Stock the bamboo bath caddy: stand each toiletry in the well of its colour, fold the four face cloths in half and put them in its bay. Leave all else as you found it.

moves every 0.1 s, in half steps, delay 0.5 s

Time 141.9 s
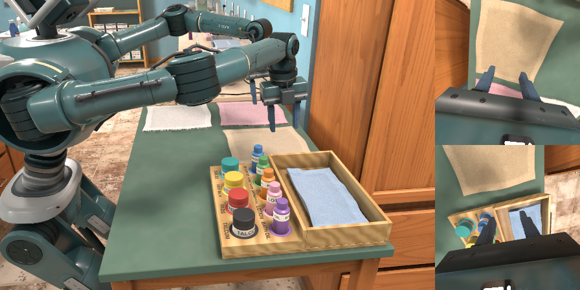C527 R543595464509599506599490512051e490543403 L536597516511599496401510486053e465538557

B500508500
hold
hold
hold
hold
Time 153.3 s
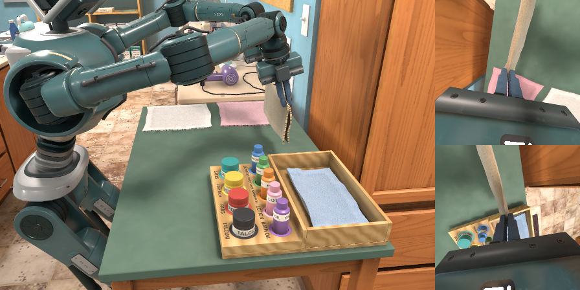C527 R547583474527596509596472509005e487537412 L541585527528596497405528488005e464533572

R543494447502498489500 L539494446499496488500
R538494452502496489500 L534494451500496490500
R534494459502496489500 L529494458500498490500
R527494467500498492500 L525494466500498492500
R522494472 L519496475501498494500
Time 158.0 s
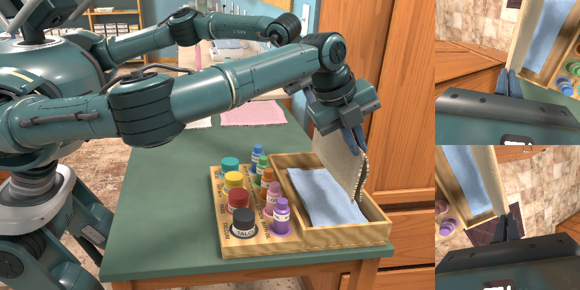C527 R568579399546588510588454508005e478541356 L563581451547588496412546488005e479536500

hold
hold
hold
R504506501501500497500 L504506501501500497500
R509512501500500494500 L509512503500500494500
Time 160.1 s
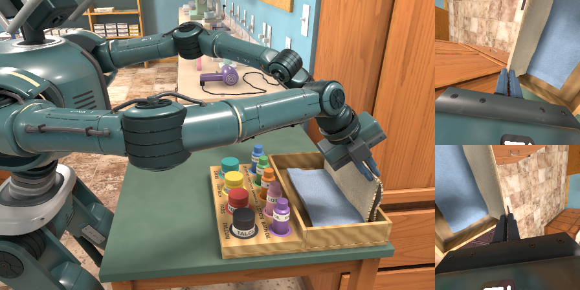C527 R578595401559579512579440507005e480550357 L574597453561579498421561489005e481545500

R481518500499500511500 L481518500499500511500
R481518500499500511500 L482518497500500513500
R482518497499500511500 L482518497499500511500
R482518497497500511500 L482518497497502511500
R482518497498500513500 L481520500498502513500
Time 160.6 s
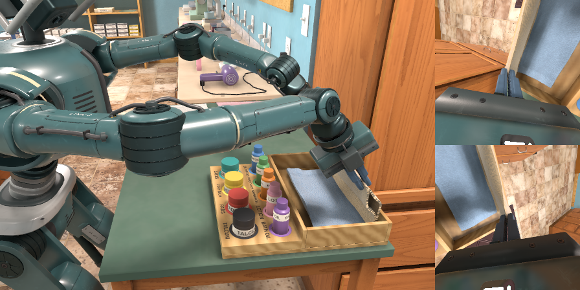C527 R573601400554584511584446508005e479552355 L569602453555583497417555488005e481546502

R481518500498500513500 L481520500498500513500
R480520498500500513500 L480518498498500513500
R480520498500500513500 L480518498498500513500
R482520497498500513500 L482518497497502511500
R483518499498500513500 L482520497497502511500
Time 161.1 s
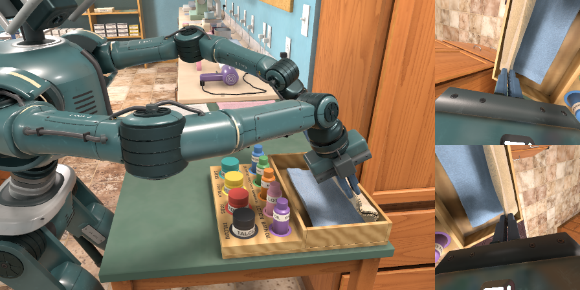C527 R569605400546588510588453508005e480552355 L564607452547588496412546488005e481548502

R480518498498500513500 L481520500498500513500
R480518498500500513500 L480518498498500513500
R482518497499500511500 L482516497499502511500
R485514498499498511500 L485516498499502511500
R485514498497498511500 L485514498499500511500
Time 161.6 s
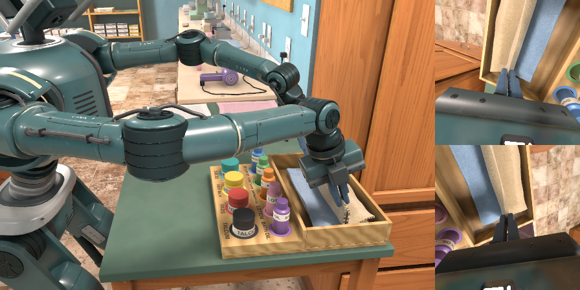C527 R564610400535593509593464509005e480554356 L559612452537593494407536488005e481550502

R487512498497500509500 L485512498499500511500
R487512498499500509500 L487512498499500509500
R487512498499500511500 L487512500499500509500
R485512498499500511500 L485512498499500511500
R485512498499500511500 L485512498499500511500
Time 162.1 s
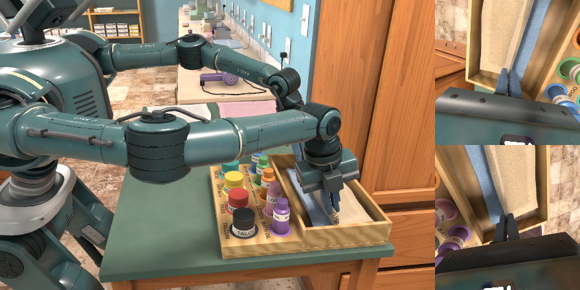C527 R559615399525597509596475510005e480555357 L555616451527596492404526488005e482553502

R486512496499500509500 L487512498499502511500
R487512498499500509500 L487512500499502509500
R489510499499500509500 L489510499498500507500
R492508500 L492506500500500506500
hold
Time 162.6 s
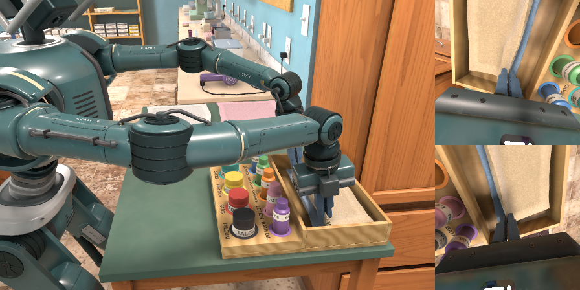C527 R555618399516598507598483510005e481556358 L551620451518598491402517488005e482555501

R499500498501500502500
hold
R500500500 L500502500
hold
hold
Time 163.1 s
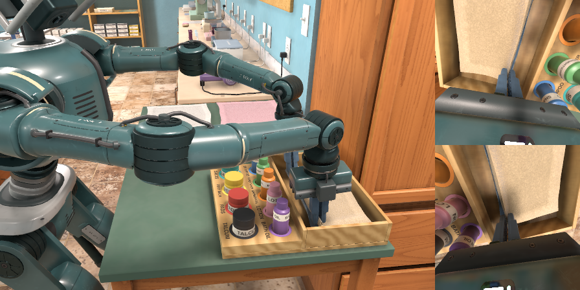C527 R552621398510599506599490510005e481558359 L548622451511599490401510489005e482557500

hold
hold
hold
R500500500500500500521 L500500500500500500521
hold
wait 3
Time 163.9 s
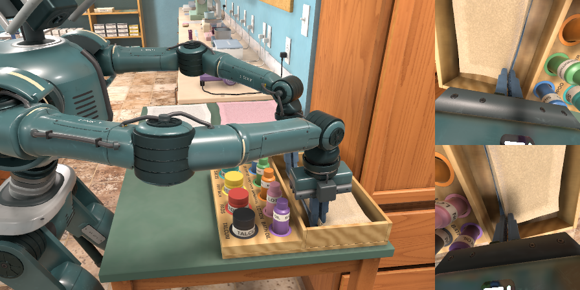C527 R552620398509599507599490510005e482558359 L548622451511599490401510489005e482557500

hold
hold
hold
R497490499 L498490501
R496480499 L496480499
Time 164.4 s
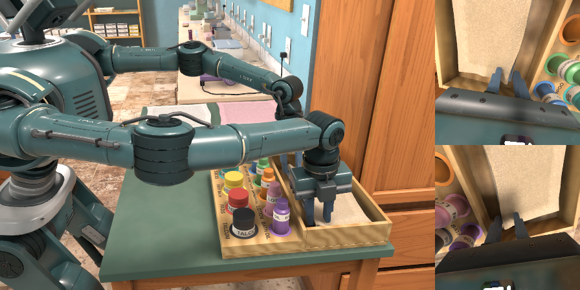C527 R552620398509599507599490510026e482558359 L548622451511599490401510489026e482557500

R496472499 L496472499
R496472499 L496470499
R497470497 L497468499
R499466498499500498507 L497466499499500498507
R502456499499500496500 L500456500
R503444501501500496507 L503444501501500496509
R502438506501500496500 L504440505500500494500
R500440513501502496504 L504442513501502496504
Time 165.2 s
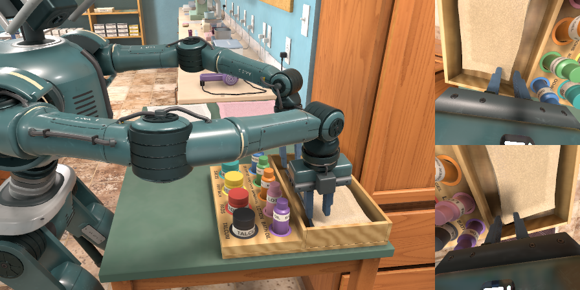C527 R552615398509599507599490510026e481555358 L547617450511599490401510489026e482554501

R493456538501506497500e500470513 L501456537501506497500
R483474562500510500500 L498474561504508499500
R476490579499512503500 L497488578504512501500
R473498584501512502505 L496496583503514503504
R474500585501514502500 L497498585501514504500
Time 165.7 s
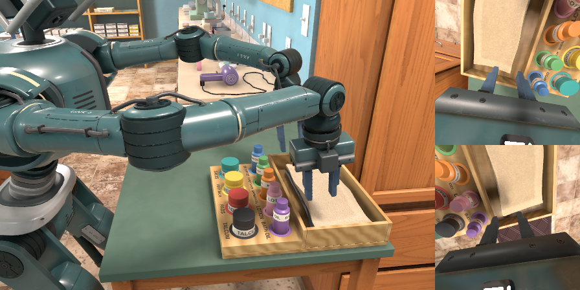C527 R552602398512599507599487510039e480549357 L547604451514598490402513489039e481547503

R474498585501514502500 L495500585503512503503
R473498588501512504500 L495500585503512503500e482492551
R474500585501512504504 L496500583503514503500e481494548
R476500577499512503500 L496498576503512501500
R478500565499512503500 L496500568503510501500
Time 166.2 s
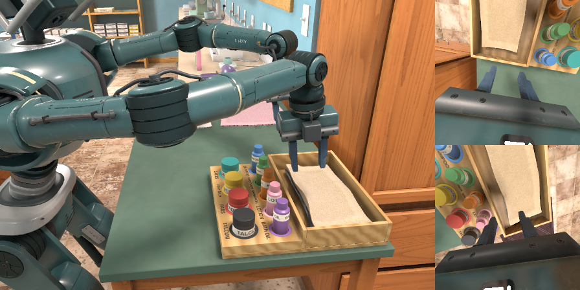C527 R547596414513599506599487502048e482544364 L547597467514599492401514498047e479543516

R484500549501508502500 L496500549501508502500
R490500530502504499500 L499500530501506502503
R496500514 L500500513
R499500504500500500500
hold
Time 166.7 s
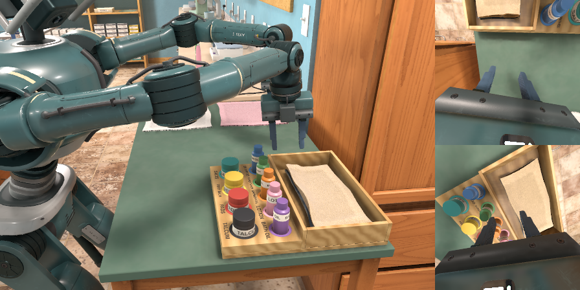C527 R540595437511599504599490489052e485543378 L546597489511599492401511510050e475543530

hold
hold
hold
hold
hold
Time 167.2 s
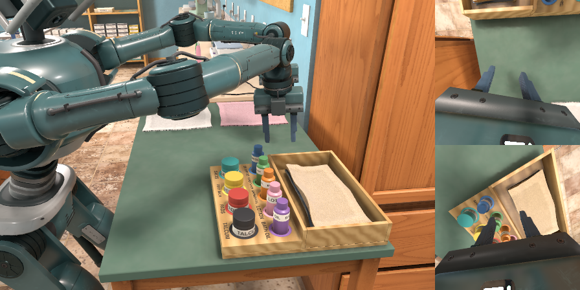C527 R538595445511599504598490485052e485543384 L545597497509599492402510515053e473543534

B500502501
B501506503
B501511504
R499500502 B501515506
B502518508
B502521509
B503525510
B503529512
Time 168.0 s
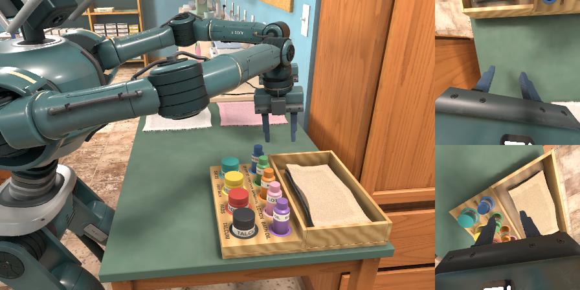C527 R538595446511599504598490485052e485543385 L545597498509599493402510514053e473543535

B503531513
B503533514
B503535515
B503537516
B503538516
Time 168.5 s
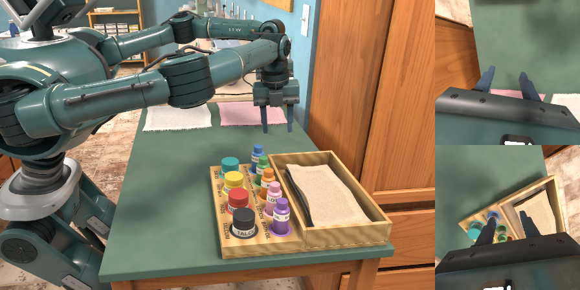C527 R538596461510599505599490488052e488543398 L544597513509599493401510511053e471543548

B504538516
B504538516
B504538516
B503537516
B503536515
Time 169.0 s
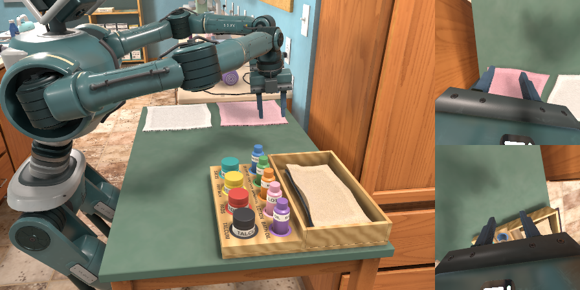C527 R538596487510599505599490494052e491543422 L541597540510599493401510506053e465543570

B503534514
B503532513
B503530513
B503527512
B502523510
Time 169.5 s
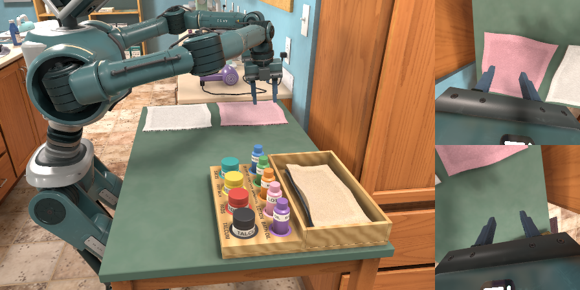C527 R536596517510599505600490500052e492543449 L535597569510599494401510500053e458543595

B502519508
B502516507
B501512505
B501508503
B500504502
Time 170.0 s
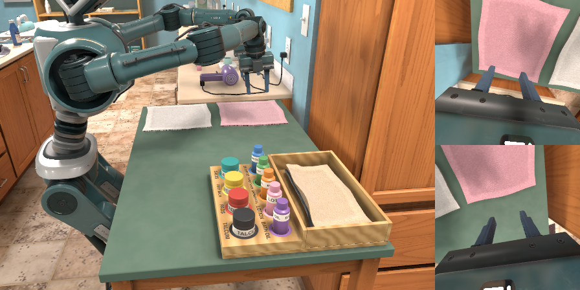C527 R532595541510599506599490505052e493543471 L530597593511599494401510495053e451543615

hold
hold
hold
hold
hold
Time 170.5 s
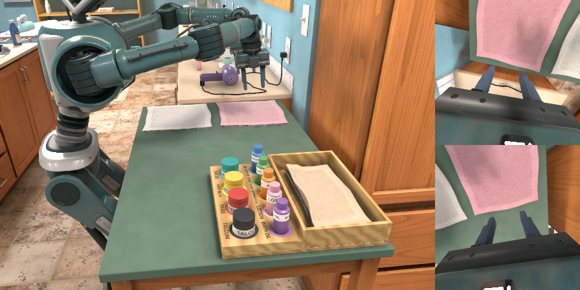C527 R530595552509599506599490507052e492543481 L527597604511599495401510492053e448543625

R500512500500500502500 L502512500500500502500
R502528498500500504500 L504528498500500504500
R504550498498502506500 L506550498498502506500
R504566496499502508500 L508566497499502508500
R504576496499502510500 L508578495499502510500
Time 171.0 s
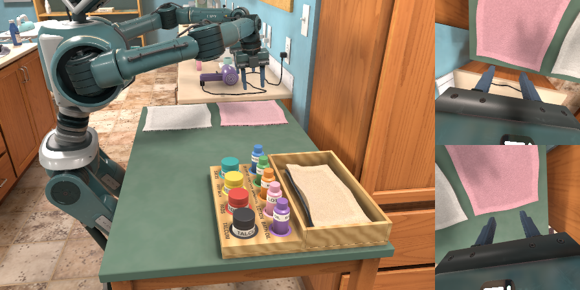C527 R530595552509599506599490507052e492543481 L526597605511599495401510492053e447543625

R504578496499502510500 L508578495501502510500
R504570498501500508500 L506568498501502508500
R502556500 L504556498
R500548498 L502548498
R500544500 L500542500500500500500
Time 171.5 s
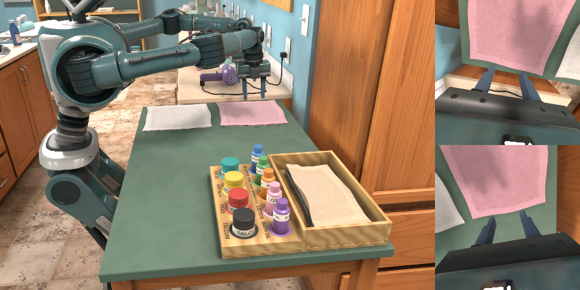C527 R531607552504600506600496506052e493548482 L528609604505600494400505493053e451548622

R500534500 L500534500
R500522500 L500524500
R500514500 L500514500
R500512500 L500510500
L500508500500500500497
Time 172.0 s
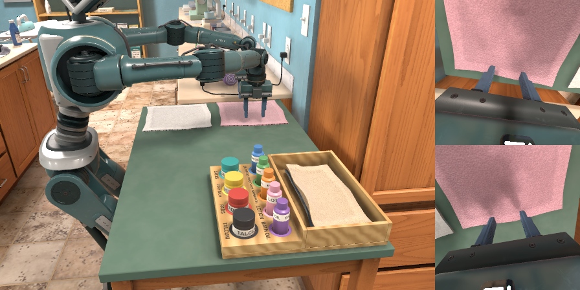C527 R532624551499600506600500506052e493558484 L529625603500600494400500495053e455558617

hold
hold
hold
hold
hold
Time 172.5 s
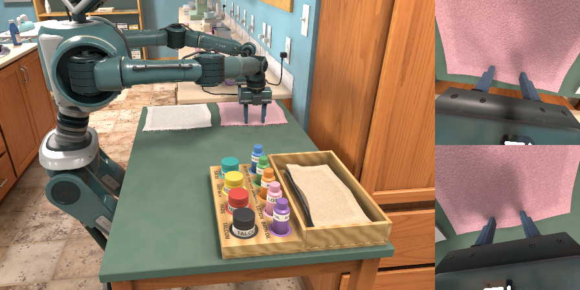C527 R532629551500600506600500506052e493562485 L529630603500600494400500495051e455561616

hold
R500504500500500502496 L500504500500500500497
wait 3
R498504500498500500496 L500504502498500500496
hold
hold
R500504500500500500496 L500504502500500500496
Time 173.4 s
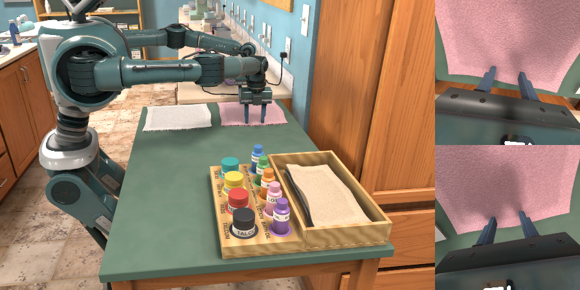C527 R532629551499600506600500506048e493562485 L529630603500600494400500495048e455561616

hold
R500504500500500502497 L500506500500500500497
hold
hold
hold
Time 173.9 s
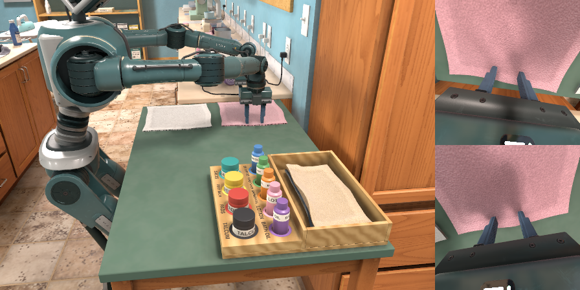C527 R532629551500600505600500506042e493562485 L529630603500600494400500495041e455561616

R498504500500500500497 L500504500500500502497
hold
L500506500500500500500
hold
R500504500500500502496 L500504500500500500496
hold
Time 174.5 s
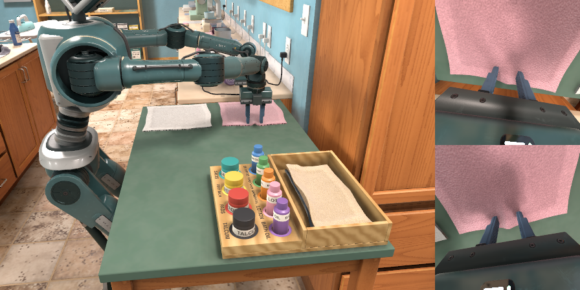C527 R532629551499600506600501506039e493562485 L529630603501600494400500495039e455561616

hold
hold
R500504500500500500496 L500504502500500500496
hold
R500504500500500500497 L500504500500500500497
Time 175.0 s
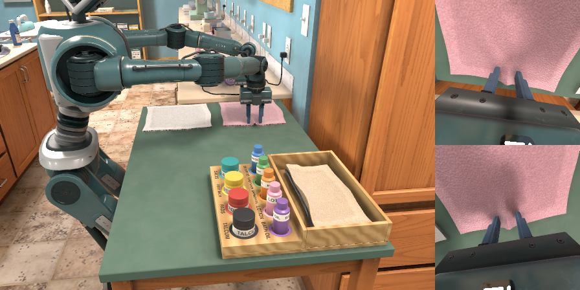C527 R532629551499600506600500506033e493562485 L529630603500600494400500495033e455561616

hold
R500504498498500500497 L500504502500500500497
hold
hold
hold
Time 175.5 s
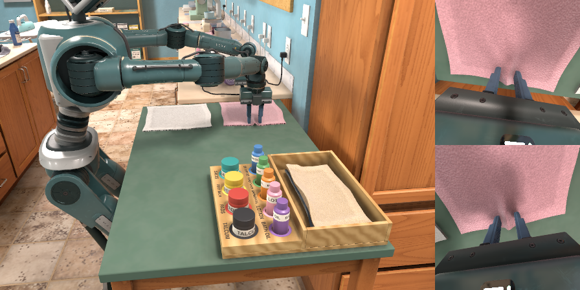C527 R532629551499600506600500506027e493562485 L529630603500600494400500495027e455561616

R500504500500500502496 L500506502500500500496
hold
hold
hold
R498504500500500500496 L500504500500500502496
hold
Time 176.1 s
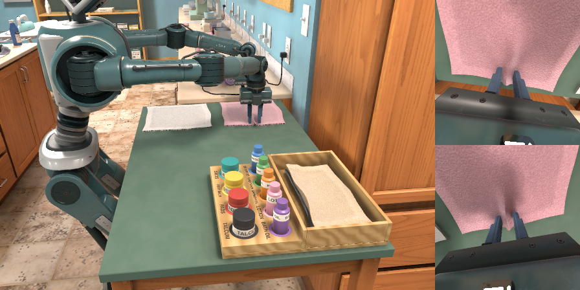C527 R532629551500600505600500506024e493562485 L529630603500600494400500495025e455561616

R500504500500500500497 L500506500500500500497
hold
hold
hold
R500504500500500500497 L500504502500500500497
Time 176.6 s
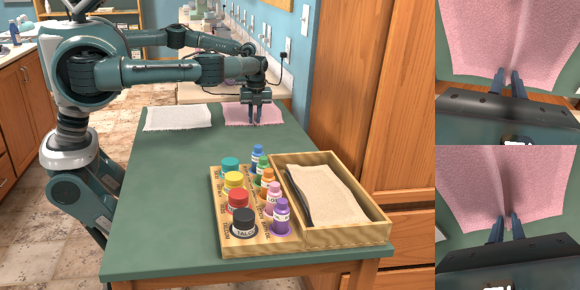C527 R532629551499600506600500506017e493562485 L529630603500600494400500495018e455561615

hold
hold
hold
R500504498498500502497 L500504500498500500497
R500504498498500502497 L500504500498500500497
R500504500500502500497 L500506502500500502497
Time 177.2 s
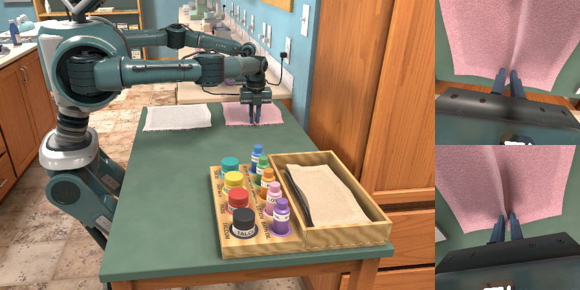C527 R532629551500600506600500506013e493562485 L529630603500600494400500495013e455561616

hold
R500504500500500500500 L500504500500500500497
hold
R500504500500500502497
hold
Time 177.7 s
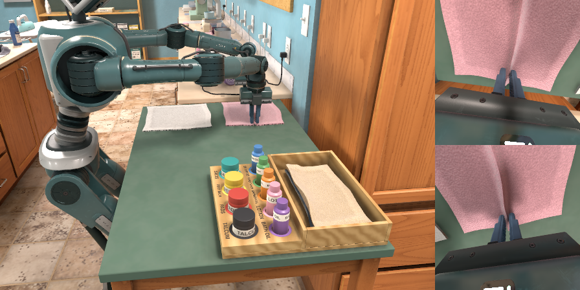C527 R532629551499600505600501506006e493562485 L529630603500600494400500495007e455561616

hold
L500504500500500500505
hold
R500504500500500500505
hold
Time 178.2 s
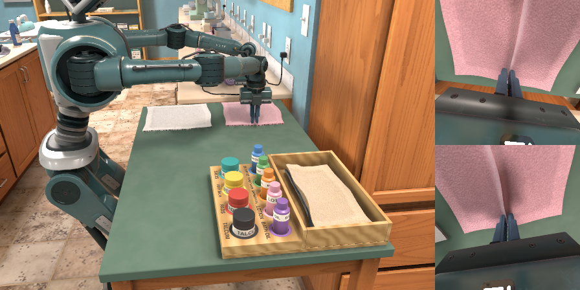C527 R532629551499600506600501505005e493562485 L529630603500600494400500495005e455562615

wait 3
R500496500 L498498500
R500486500500500498500 L498488500
R500474500 L500474502500500498500
R500464498500500496500 L500462500500500496500
R500458498500500496500 L500456500500498496500
R500454500500500496500 L500454500500498496500
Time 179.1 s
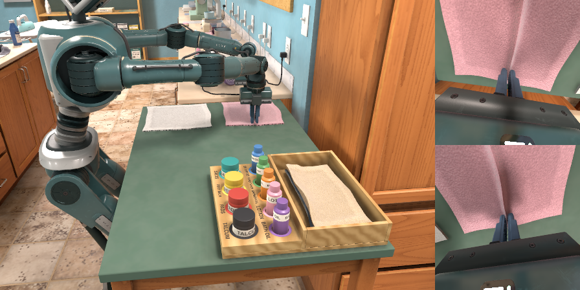C527 R532629551499600506600500505005e493562485 L529630603500600494400500495005e455561616

R500452500500500496500 L500452500502500496500
R500452500500500496500 L500452500502500496500
R502450500500500496500 L500450500500500494500
R500452500500500496500 L500450502500500494500
R500452500502500494500 L500452500500500494500
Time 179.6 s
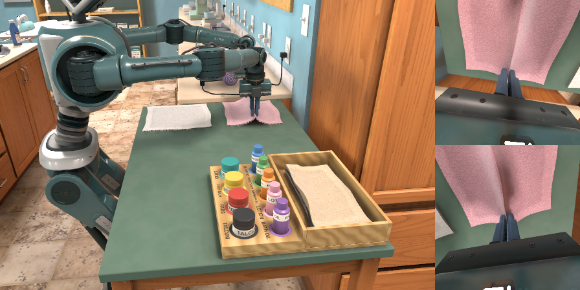C527 R532620551502600506600497505005e494557483 L529622603503600494400503494005e454557618

R502450498501500492500 L500450498502500494500
R504446494499498490500 L502446494501498490500e485466511
R505444492501498486500 L503442492501498486500
R511442487501498484500 L505442488501496484500
R517444481501496484500 L507444481501496484500
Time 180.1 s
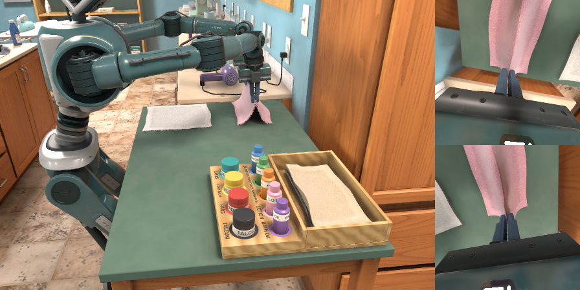C527 R532606551507600506600493505005e493549481 L529607603508599494400508494005e451549622

R528456470503494486500 L516456467501494486500
R537470457503492488500 L523470454501490488500
R544480448501490492500 L528482446503490490500
R546484446501490492500 L528486444501490490500
R546488446503490492500 L528488444501488492500
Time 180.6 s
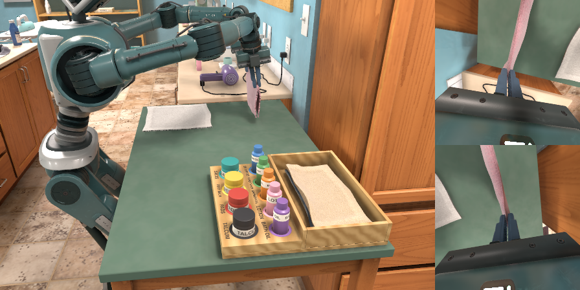C527 R533592549518598507598482507005e493542477 L529593601519598495402519492005e447542625

R546488448503490490500e497496456 L530488444501488492500
R546488446501490490500 L530488442499490490500
R544486447501490490500 L528488444499490490500
R544488448501490492500 L528486446499490490500
R544488450501490492500 L528488446501490490500
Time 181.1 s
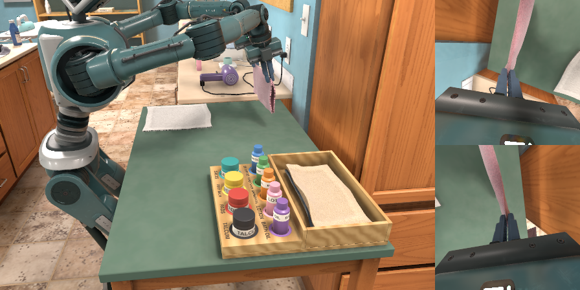C527 R545584535527595512595471515005e493539464 L537586587530595499406530483005e451538617

R541488453501490492500 L524488450501490492500
R535490459501492492500 L521490456500492494500
R530492468500494494500 L517492465500494494500
R524494474500494496500 L514494473500494494500
R517496481500496496500 L511496481
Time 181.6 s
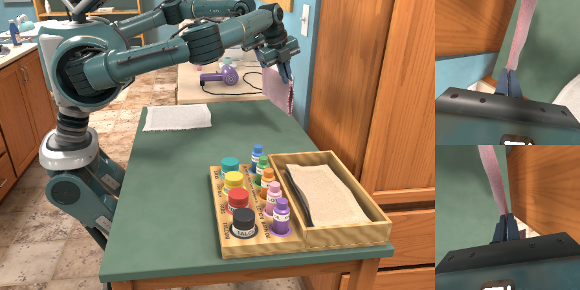C527 R556581522533593515591464522005e492539455 L544583573537593502410537475005e456536607

R511496487 L507496487500498498500
L504498494500498498500
hold
R500500500
hold
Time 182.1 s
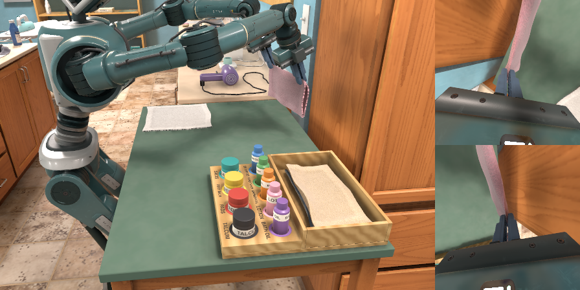C527 R564579513537591518587459528005e491540450 L548581563542591505414541469005e459536596

hold
hold
hold
hold
hold
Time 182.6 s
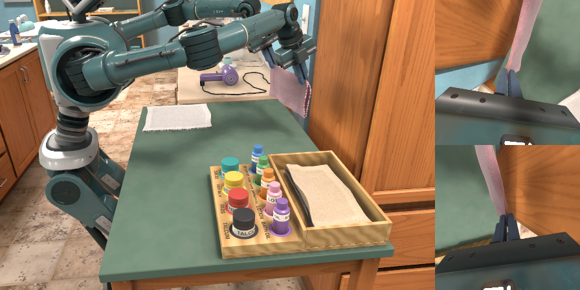C527 R565579511538591518586458528005e491540450 L549580561543590505415542469005e460536594

hold
B500497499
B499494497
B499489495
B498485494
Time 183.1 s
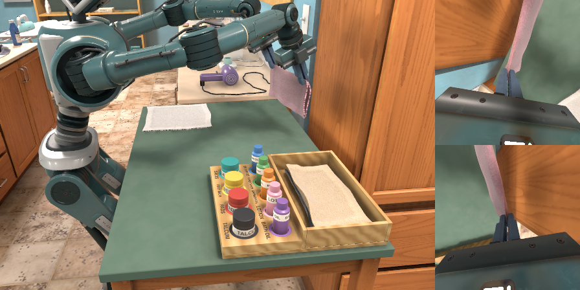C527 R565579511538591518586459528005e491540450 L549580561543590505415542469005e460536595

B498481493
B497478491
B497475489
B496472487
B496469486
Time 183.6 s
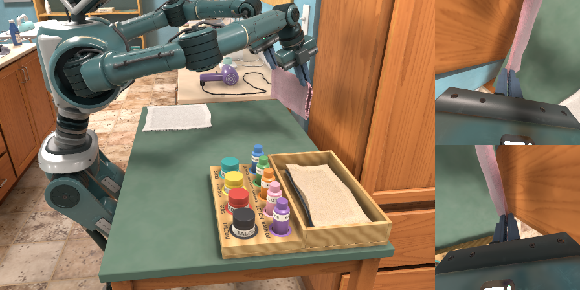C527 R565579506538591518587459527005e491540447 L550580557543590504415542470005e461536592

B496467486
B495465485
B495463484
L500498498 B495462484
B495462484
